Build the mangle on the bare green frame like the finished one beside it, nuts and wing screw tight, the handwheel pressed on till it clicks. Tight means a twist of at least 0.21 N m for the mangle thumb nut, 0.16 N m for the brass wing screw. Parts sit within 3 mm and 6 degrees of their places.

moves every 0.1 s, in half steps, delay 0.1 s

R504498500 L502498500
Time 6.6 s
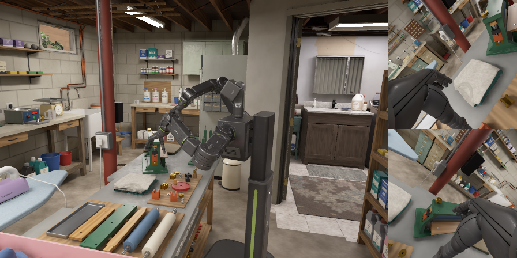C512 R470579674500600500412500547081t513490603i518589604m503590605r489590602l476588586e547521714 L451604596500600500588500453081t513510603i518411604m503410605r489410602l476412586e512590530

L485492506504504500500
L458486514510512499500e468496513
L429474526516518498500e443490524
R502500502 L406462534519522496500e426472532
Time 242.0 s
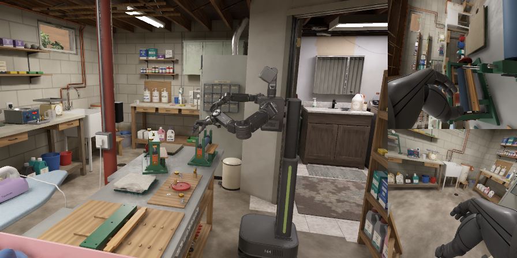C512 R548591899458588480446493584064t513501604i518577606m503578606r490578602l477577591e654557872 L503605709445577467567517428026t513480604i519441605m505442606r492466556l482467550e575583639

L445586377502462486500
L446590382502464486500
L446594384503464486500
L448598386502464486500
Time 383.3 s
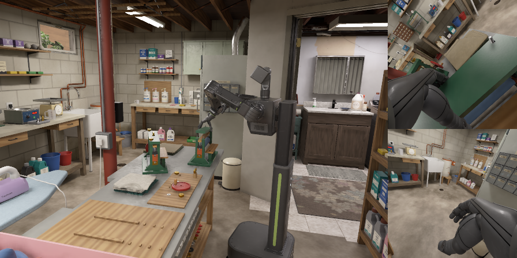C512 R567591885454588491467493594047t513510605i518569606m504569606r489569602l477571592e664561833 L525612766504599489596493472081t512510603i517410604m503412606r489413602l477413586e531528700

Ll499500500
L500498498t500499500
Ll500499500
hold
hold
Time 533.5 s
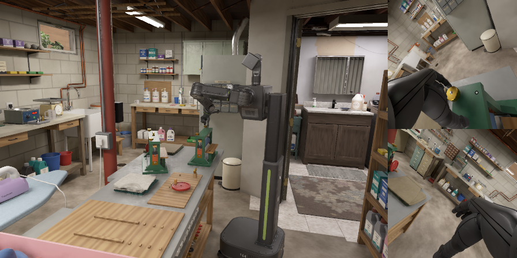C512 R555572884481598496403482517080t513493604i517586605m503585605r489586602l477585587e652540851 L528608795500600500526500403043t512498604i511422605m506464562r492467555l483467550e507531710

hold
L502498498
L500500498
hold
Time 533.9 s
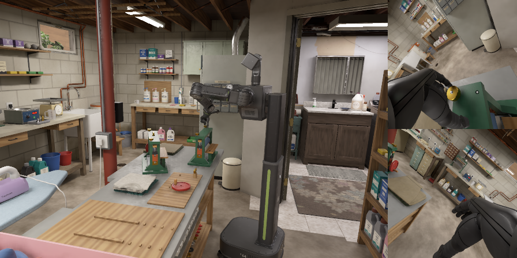C512 R555572884482598495403483517080t513493604i517586605m503585605r489586602l477585587e652540851 L528608795500600500526500403042t512498604i513423606m506464562r492467555l483467550e507531710

hold
hold
hold
hold
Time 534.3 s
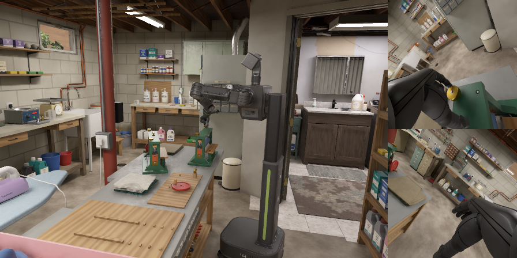C512 R555572884482598495403483517080t513493604i517586605m503585605r489586602l477585587e652540851 L527609796500600500526500403042t512498604i513423606m506464562r492467555l483467550e507531710

L503498494
L507498493
L511498491
L513498489
L513498489
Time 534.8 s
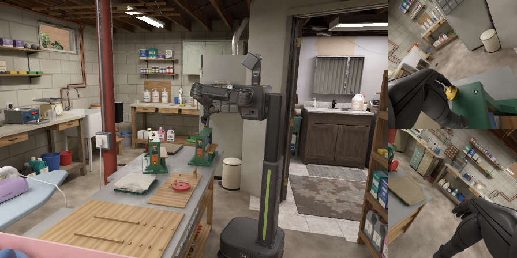C512 R555572884482598495403483517080t513493604i517586605m503585605r489586602l477585587e652540851 L528608795500600500526500403043t512498604i513422605m506464562r492467555l483467550e507531710

L513498487i500502500
L515498488
L516498486i501505500
L516498486i501507501
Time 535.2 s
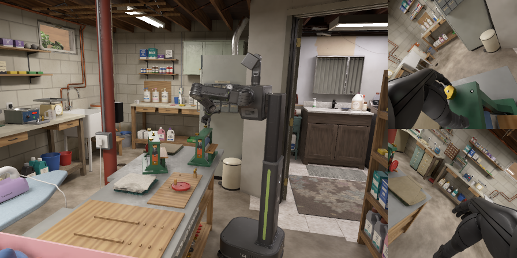C512 R554572884482598495403483517080t513493604i517586605m503585605r489586602l477585587e652540851 L530608794500600500526500403045t512498604i512418605m506464562r492467555l483467550e506532709

L516498486i501509501
L514498485
L510500483i500510501
L504500480
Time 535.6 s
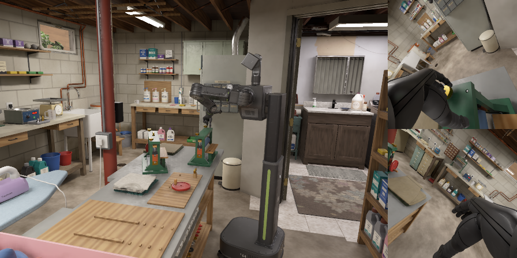C512 R555572884482598495403483517080t513493604i517586605m503585605r489586602l477585587e652540850 L533608792500600500526500403043t512498604i514421605m506464562r492467555l483467550e506532709

L502500480i499508500
L498500480
L494500481i498504500
L490500483i498500500e497492490
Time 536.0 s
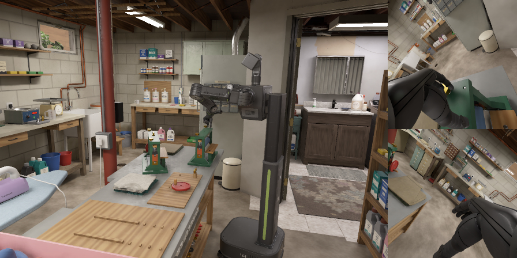C512 R555572884481598495403483517080t513493604i517586605m503585605r489586602l477585587e652540851 L533608790500600500526500403040t512498604i514428605m506464562r492467555l483467550e506532707

L488500485i498499500
L485500486i497498500
L483500488i497496500
L481500490i497495500
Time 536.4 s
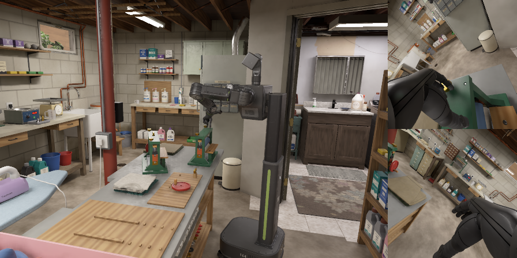C512 R555572884481598495403482517080t513493604i517586605m503585605r489586602l477585587e652540851 L532608788500600500525500403039t512498604i514429606m506464562r492467555l483467550e505531705

L479500492i497494499
L481500494i497493499
L482500496i498492499
L484500500i498491499
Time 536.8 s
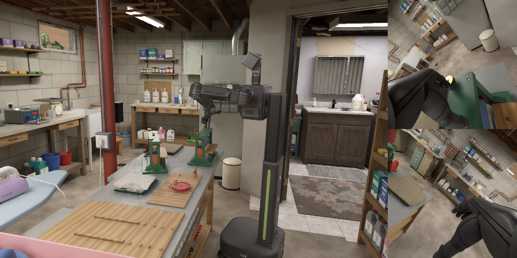C512 R554572884482598496403483517080t513493604i517586605m503585605r489586602l477585587e652540851 L529608787500600500526500403039t512498604i512429606m506464562r492467555l483467550e505531703

L484500502i498490499
L481500504i499488498
L481500504i499487498
L483500508i499486498
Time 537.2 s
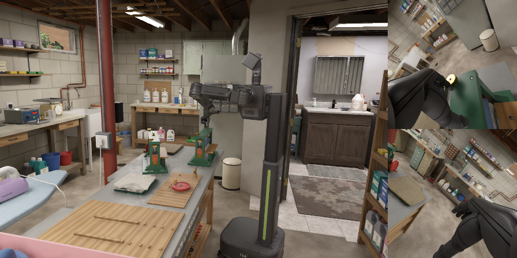C512 R555572884481598496403482517080t513493604i517586605m503585605r489586602l477585587e652540851 L527608787500600500526500403039t512498604i512430606m506464562r492467555l483467550e505531703

L489500511i500488498
L495498513
L499498512i502496499
L503498510i501505501
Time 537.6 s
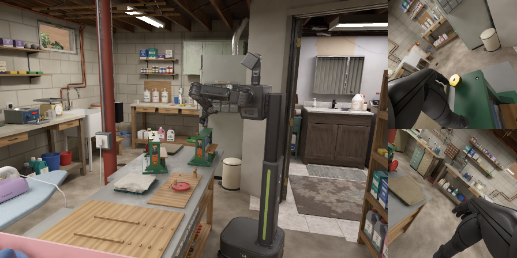C512 R554572884482598495403483517080t513493604i517586605m503585605r489586602l477585587e652540851 L525608789500600500526500403046t512498604i511415604m506464562r492467555l483467550e505530704

L503500508i501508501
L505500509i501508501
L509500509i502507501
L513498507i502506501
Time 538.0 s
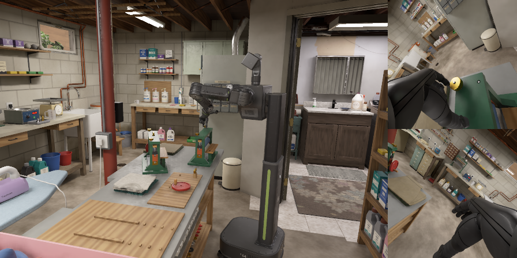C512 R554572884482598496403483517080t513493604i517586605m503585605r489586602l477585587e652540851 L525608791500600500526500404043t512498604i511421604m506464562r492467555l483467550e505531705

L517498506
L521498506i503504501
L524500505
L500498496500500500500i505505502
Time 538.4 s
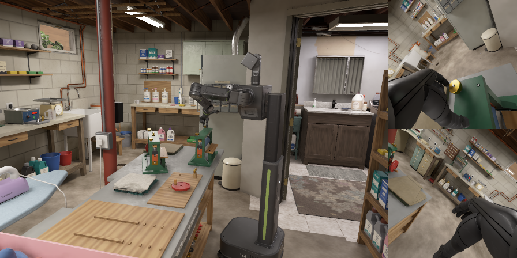C512 R554572884482598495403483517080t513493604i517586605m503585605r489586602l477585587e652540850 L526608793500600500527500404043t512498604i510421604m506464562r492467555l483467550e506531707

Li505507502
Li505508502
hold
Li502509501
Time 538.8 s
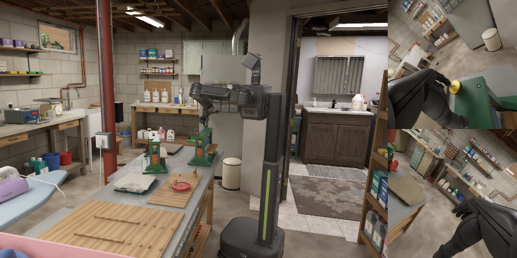C512 R555572884482598495403483517080t513493604i517586605m503585605r489586602l477585587e652540850 L526608793500600500528500404044t512498604i514421605m506464562r492467555l483467550e506531707

hold
L505496494t500498500i500503500
L505480492t500492500i499500500
L504464498t500498500i498502500
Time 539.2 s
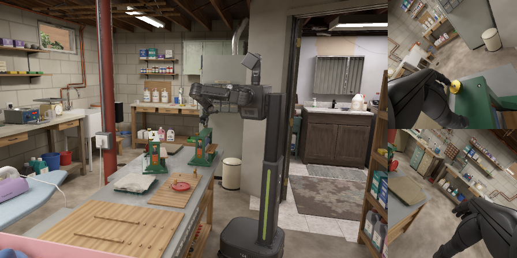C512 R555572884482598495403483517080t513493604i517586605m503585605r489586602l477585587e652540850 L526608793500600500527500404043t512497604i514420605m506464562r492467555l483467550e506531707

L506464523t501492500i500512501m500500499r500499499l500500499
L507478547500502500500t501485499i501521500m500500498r500500498l500500498
L505502547t501483499i501519499m500500497r500500497e515504546
L503518530t499503500i499496499m500500501r500500501l500500501e510512533
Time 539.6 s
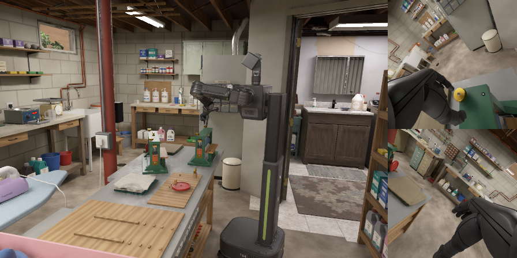C512 R555572884481598496403482517080t513493604i517586605m503585605r489586602l477585587e652540850 L526604795500600500527500404028t513488604i513431606m506464561r492466554l482467549e507528709

L501528510t499505501i499495500e504516517
L500528498i499496500
Lt500501500
hold
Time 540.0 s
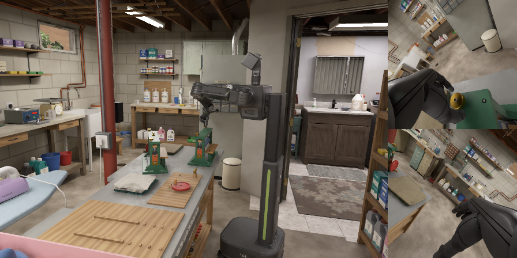C512 R555572884482598495403483517080t513493604i517586605m503585605r489586602l477585587e652540851 L526607800500600499526499404026t512487605i513433605m506464562r492466555l482467550e508530713

L502502498
hold
hold
hold
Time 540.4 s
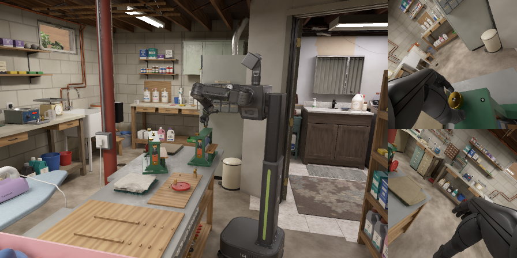C512 R555572884482598495403483517080t513493604i517586605m503585605r489586602l477585587e652540851 L527609800500600500526500404026t513487605i513434605m506464562r492466555l482467550e508531713

hold
hold
L501498494
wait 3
Lt500497500i500503500
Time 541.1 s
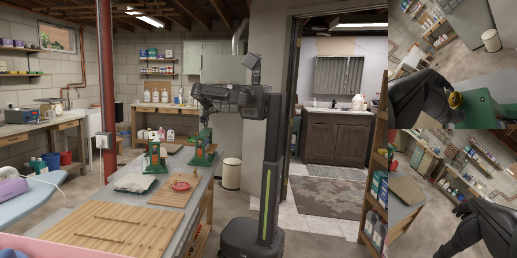C512 R555572884482598495403483517080t513493604i517586605m503585605r489586602l477585587e652540851 L526609799500600500526500404026t512487605i513434605m506464562r492466555l482467550e508531713

Lt500495500i500505500
Lt500495500i500505500
Lt500495500i500505500
Lt500496500i500505500
Lt500496500i500505500
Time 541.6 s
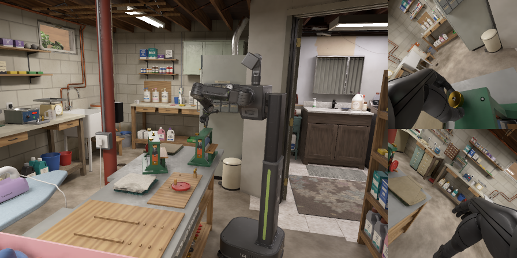C512 R555572884482598495403483517080t513493604i517586605m503585605r489586602l477585587e652540851 L526609799500600500526500404018t513482605i513440605m506464562r492466555l482467550e508531713

Lt500495500i500500499
Lt500499500i500502500
Lt501486496i502515496m500500499r500500499l500500499
Lt503474490i505529490m500500497r500500497l500500498
L500498496500504500500t504466484i506536482
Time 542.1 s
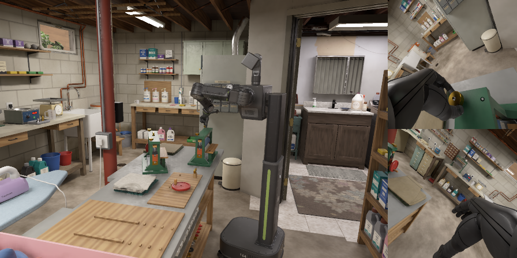C512 R555572884482598495403483517080t513493604i517586605m503585605r489586602l477585587e652540851 L526609799500600500526500404013t513478605i512441605m506464562r492466555l482467550e508531713

L500498496500516500500m500500497l501500498
L500498496500528500500t505466484i507535482m500500497r500500498l501500498
L500498496500538500500r500500498e499492494
L500498496500544500500m500500497r500500498l500500498e498498496
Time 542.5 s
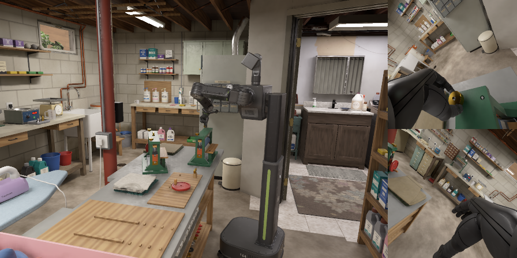C512 R555572884482598495403483517080t513493604i517586605m503585605r489586602l477585587e652540851 L526609799500600499520499402011t513477604i513443605m506464558r492466552l483467547e508531713

L502498496500546498500
L502498496502546498500t501467484m500500497r500500498l500500498
L502498496502546500500
L502498496502546500500
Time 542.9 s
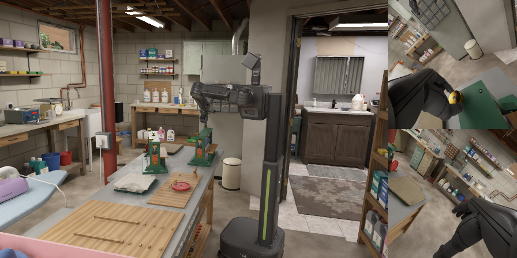C512 R554572884482598495403483517080t513493604i517586605m503585605r489586602l477585587e652540851 L526609799500600499495499400011t516476604i512443605m506463555r492466550l482467545e507530712

L502498496502548500500t499467484i507536482m500499499r499499498l500499499
L502498496500548500500
L503498494500548500500
L503498494500548500500
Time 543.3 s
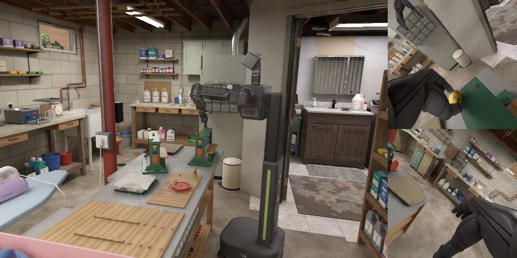C512 R555572884482598495403483517080t513493604i517586605m503585605r489586602l477585587e652540850 L526609799500600500470500405011t516476604i512443605m506463553r492466548l482466544e507534710

L503498494502540500500
L503498494502530500500
L505498494500522500500t497468484i507536481r500499499l500499499
L503498494500518500500
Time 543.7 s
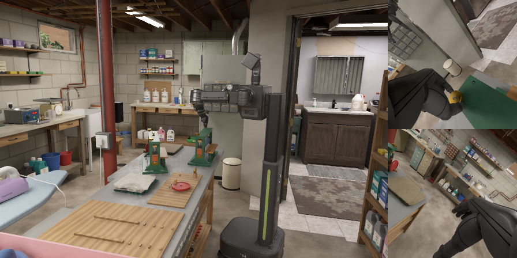C512 R554572884482598495403483517080t513493604i517586605m503585605r489586602l477585587e652540850 L526609799500600500450500414011t517476604i512443605m506463553r491466548l482466543e506542709

L503498494500518500500
L503498494500518500500
L503498494500518500500
L503498494500516500500t496468485r500499500e505508513
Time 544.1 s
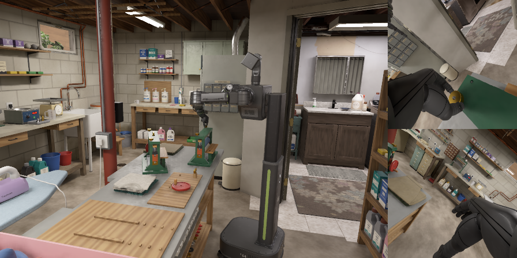C512 R555572884482598495403483517080t513493604i517586605m503585605r489586602l477585587e652540850 L526609799500600500442500419011t517476604i512442605m506463553r491465547l482465543e506545710

L503498494500516500500
L503498494500516502500
L503498494500516502500
L503498494500518502500t495468485
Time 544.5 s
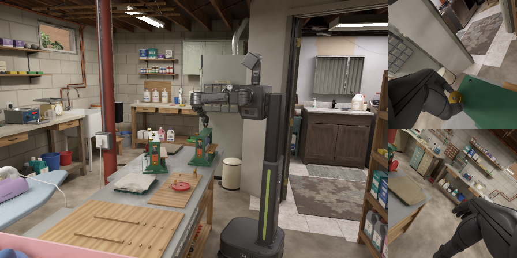C512 R555572884482598495403483517080t513493604i517586605m503585605r489586602l477585587e652540850 L526609799501600500435501424011t517476604i512442605m506463553r492464547l482465543e507546711

L503498494500518500500
L503498494500518500500
L503498494500516500500t494468485
L503498494500516502500
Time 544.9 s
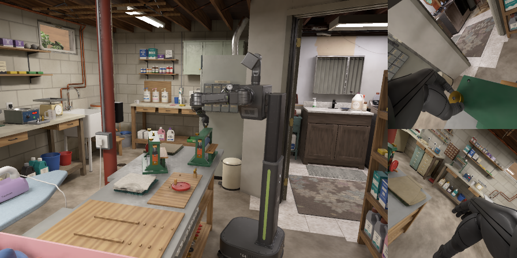C512 R555572884482598495403483517080t513493604i517586605m503585605r489586602l477585587e652540850 L526609799501600500429501430011t517476604i512443605m506463553r492464547l482465543e508547712

L503498494500518502500
L500498496500520502500
L500498496500528502500
L501498494500534502500t494468484i507537480
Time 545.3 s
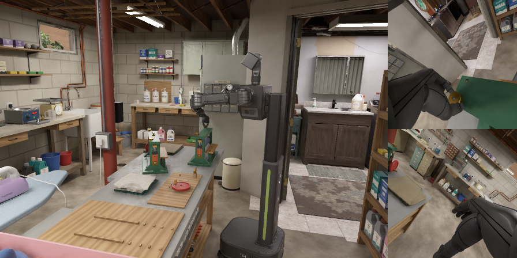C512 R555572884482598495403483517080t513493604i517586605m503585605r489586602l477585587e652540850 L526609799501600500423501437011t516476604i512443605m506463553r492464547l482465543e508549714

L501498494500534500500
L500498496500528500500
L500498496500522500500
L500498496500500500500t493468484
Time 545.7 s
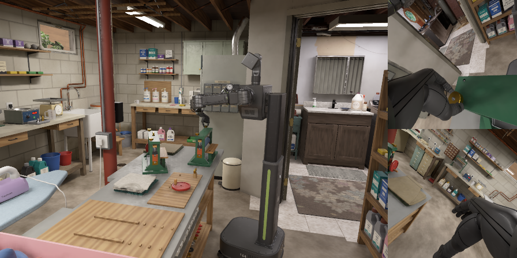C512 R555572884482598495403483517080t513493604i517586605m503585605r489586602l477585587e652540850 L526609799500600500413501450011t516476604i512442605m506463553r492464547l482465543e510551717

hold
hold
hold
hold
